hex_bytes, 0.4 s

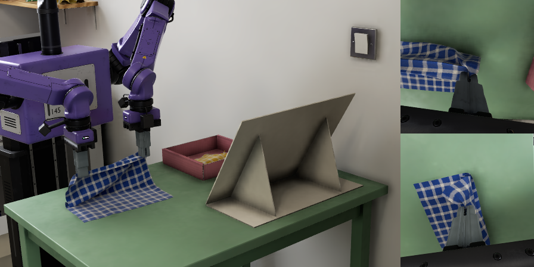R -335 590 1658, 1 100 0, -54 0 84, 2. L -176 573 1763, 1 100 -3, 87 1 49, 3. Base. Camera 685, -1 28 96, 100 3 0

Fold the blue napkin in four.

7C26718DB7F27FC7C8FFF62B84B9237F77F077AF06800800800
